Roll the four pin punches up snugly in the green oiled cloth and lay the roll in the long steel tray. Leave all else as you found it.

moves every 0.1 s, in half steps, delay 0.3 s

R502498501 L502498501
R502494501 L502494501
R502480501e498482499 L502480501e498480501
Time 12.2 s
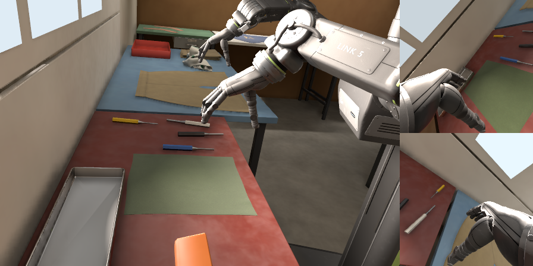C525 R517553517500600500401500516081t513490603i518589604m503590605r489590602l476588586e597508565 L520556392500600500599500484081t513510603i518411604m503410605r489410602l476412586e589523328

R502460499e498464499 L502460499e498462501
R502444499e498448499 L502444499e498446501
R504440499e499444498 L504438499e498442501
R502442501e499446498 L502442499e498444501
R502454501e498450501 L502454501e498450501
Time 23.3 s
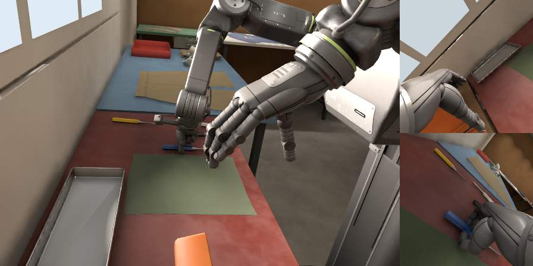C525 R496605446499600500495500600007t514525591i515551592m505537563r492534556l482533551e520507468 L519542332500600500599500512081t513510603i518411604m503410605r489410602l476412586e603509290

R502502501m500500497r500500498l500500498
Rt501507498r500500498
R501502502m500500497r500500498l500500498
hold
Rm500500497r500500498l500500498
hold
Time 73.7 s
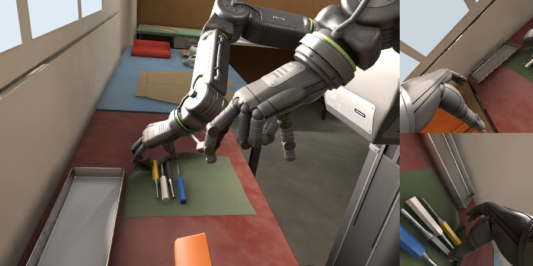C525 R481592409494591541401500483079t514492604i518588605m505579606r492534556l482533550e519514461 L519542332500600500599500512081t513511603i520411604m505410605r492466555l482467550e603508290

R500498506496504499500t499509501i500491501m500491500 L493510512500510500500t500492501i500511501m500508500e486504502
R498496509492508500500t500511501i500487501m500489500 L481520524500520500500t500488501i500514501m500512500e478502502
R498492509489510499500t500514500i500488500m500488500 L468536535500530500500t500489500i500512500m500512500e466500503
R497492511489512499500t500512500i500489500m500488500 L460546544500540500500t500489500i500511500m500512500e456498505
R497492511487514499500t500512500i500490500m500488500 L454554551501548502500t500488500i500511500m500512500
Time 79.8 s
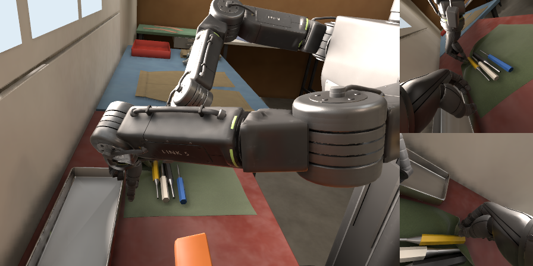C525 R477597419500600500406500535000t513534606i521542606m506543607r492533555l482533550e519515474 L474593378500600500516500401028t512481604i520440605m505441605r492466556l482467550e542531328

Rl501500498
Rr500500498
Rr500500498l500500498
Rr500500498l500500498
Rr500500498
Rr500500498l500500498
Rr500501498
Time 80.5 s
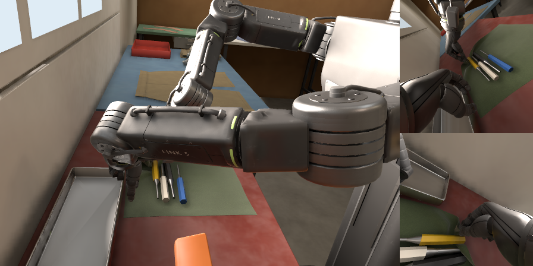C525 R477597419500600500406500535000t512536606i520541605m505542607r492533551l482533546e519515474 L474593378500600500516500401028t512481604i520440605m505441605r492466556l482467550e542531328

Rl500501498
Rr500501499
Rr500501499
Rl500501499
hold
Rr499501499
Rl500501500
hold
R502500506
R498500515r500501500
R495502522500498500500e501496512
R493502529
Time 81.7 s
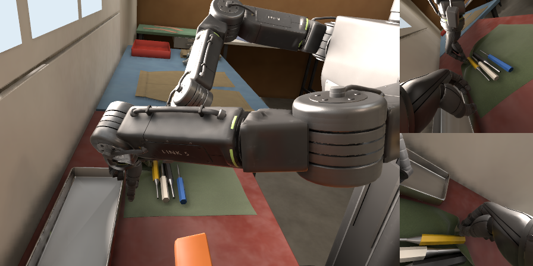C525 R477597419500600500406500535000t512536606i520541605m505542607r491536547l482535543e519515474 L474593378500600500516500401028t512481604i520440605m505441605r492466556l482467550e542531328

R493502529500496500500
R493502529
R491502527500496500500
R488502524500496500500
R484504519500494500500
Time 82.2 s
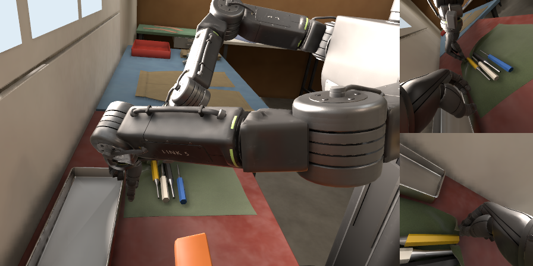C525 R476598424500600500406500534000t512536606i520541605m505542607r491536547l482535543e519514477 L474593378500600500516500401028t512481604i520440605m505441605r492466556l482467550e542531328

R482506511500492500500
R479506506500490500500
R478506502500488500500
R480506501500490500500e499520502
R481504499501490502500e500524508
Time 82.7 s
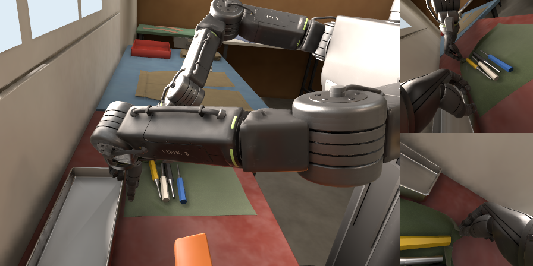C525 R472599428501600500405501530000t512536606i520541605m505542607r491536547l482535543e520514481 L474593378500600500516500401028t512481604i520440605m505441605r492466556l482467550e542531328

R485504500499492502500
hold
hold
R501498502500500500500 L504498499
hold
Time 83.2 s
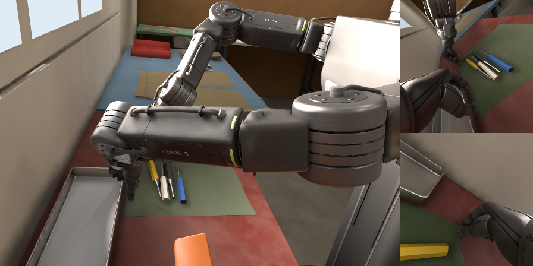C525 R467601428500600500403500523000t512536605i520541605m505542607r491536547l482535543e520518482 L474593378500600500516500401028t512481604i520440605m505441605r492466556l482467550e542531328

hold
L502498501
hold
Rt502521492m499489494
R499500502t501512495i499497498m500496496r500499501l500500501
R495502505t500496499i501511502m500509499r500498505l501498504
R494502508t500486499i500516501m500516499r500499505
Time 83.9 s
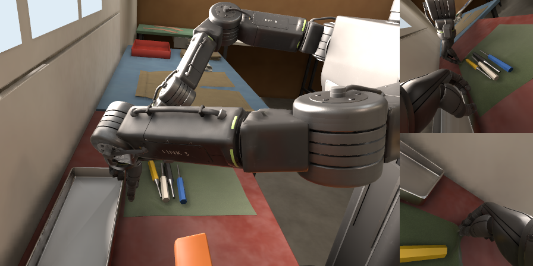C525 R467601428500600500403500522000t512536605i520541605m505542607r491536547l482535543e520518482 L474593378500600500516500401028t512481604i520440605m505441605r492466556l482467550e542531328

R494500508t500482499i499516500m499517499r500499504l501498506
R494498508t499484500
R494496508t499492500m499505500r500500502
R493494506m500501500r500500502l500500501
R495490505500496500500
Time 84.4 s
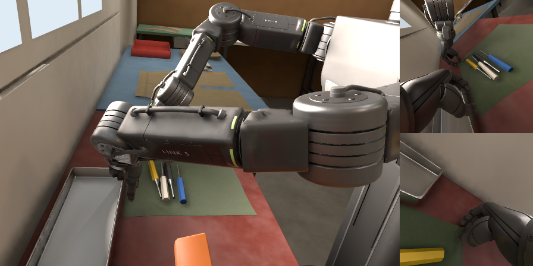C525 R466601429500600500403500522021t513523604i520557606m506558605r491534553l482533548e520519483 L474593378500600500516500401028t512481604i520440605m505441605r492466556l482467550e542531328

R496476501500484500500t500501500
R499462498500470500500r500500501
R501462496500456500500
R502472493500446500500e510476530
R504484493498436501500e508490531
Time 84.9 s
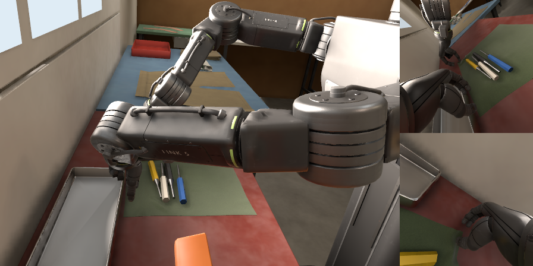C525 R464599430501600500401500517029t512519605i520560605m505560605r492534555l482533550e520518484 L474593378500600500516500401028t512481604i520440605m505441605r492466556l482467550e542531328

R504490493498430501500e510504539
R505492495498428501500e510510539
R505494495498428501500e507510527
R506498492500428500500e505516519
R506498490498428501500e505524517
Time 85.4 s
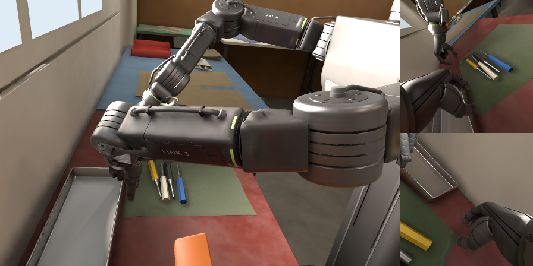C525 R464594428500600501404501473028t512519605i520560605m505560605r492534555l482533550e522514491 L474593378500600500516500401028t512481604i520440605m505441605r492466556l482467550e542531328

R506498490498426501500e504538515
R504496493498426501500e503550510 Le499496504
R506498492498426501500
R508498490498426499500
R508500490498426501500
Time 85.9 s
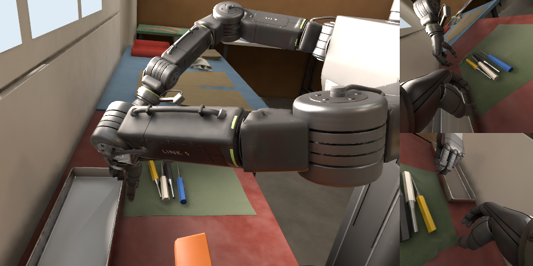C525 R465593427500600501432501427028t512519605i520560605m505560605r492534555l482533550e523518497 L474593378500600500516500401028t512481604i520440605m505441605r492466556l482467550e542531328

R508498490498426501500
R508498490498428501500
R508498492500432500500
R506500492500444500500
R505498495500458500500
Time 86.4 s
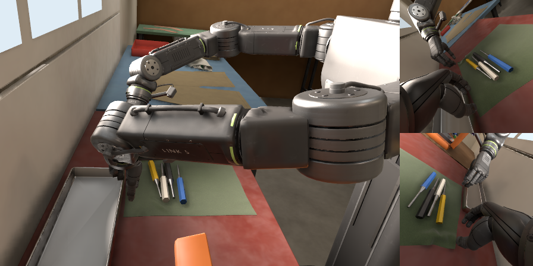C525 R466593424501600500481500402028t512519605i520560605m505560605r492534555l482533550e523530495 L474593378500600500516500401028t512481604i520440605m505441605r492466556l482467550e542530328

R503498497500476500500e493500465
hold
hold
hold
hold
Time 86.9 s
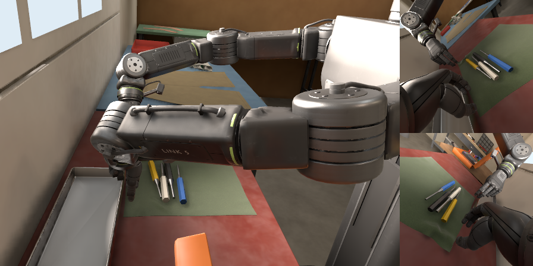C525 R467593423501600500515499401028t512519605i520560605m505560605r492534555l482533550e521535485 L474593378500600500516500401028t512481604i520440605m505441605r492466556l482467550e542530328

R504514501 L501514504
R505528503 L500528506
R505534505 L498534507
R505530503 L500530506
R505524503 L501526504
R504520501 L502522501
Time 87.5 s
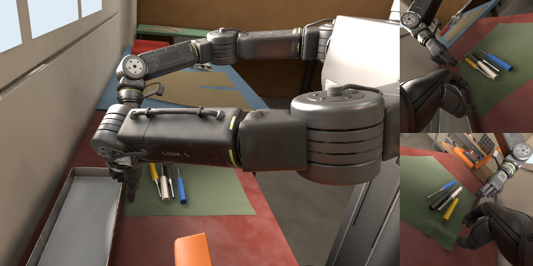C525 R467595423501600500516500401028t512519605i520560605m505560605r492534555l482533550e521535484 L474595378501600500516500401028t512481604i520440605m505441605r492466556l482467550e541531329

R504518501 L502520499
R502518501 L502518499
R502512501 L502512499
hold
Rt500499500
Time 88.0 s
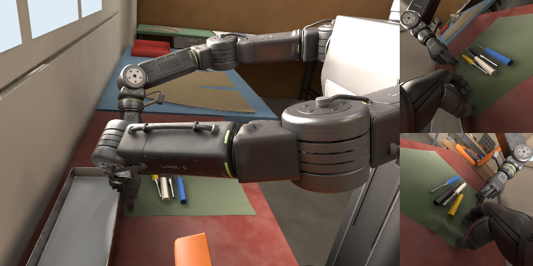C525 R467601424501600500516500401028t512519605i520560605m505560605r492534555l482533550e522539484 L473601379501600500516500401028t512481604i520440605m505441605r492466556l482467550e541535331

Rt501499500
Ri501500500 Lt501500500
Rt501502500i501497500m500498500 Lt501497500i500502500m500502500
R501506498t500504500i500495500m500496500 L501506504t501495500i500504500m500504500
R503506495 L502506506m500504500
R504506493t500504500i500495500m500496500 L500506508t500496500i500504500m500504500
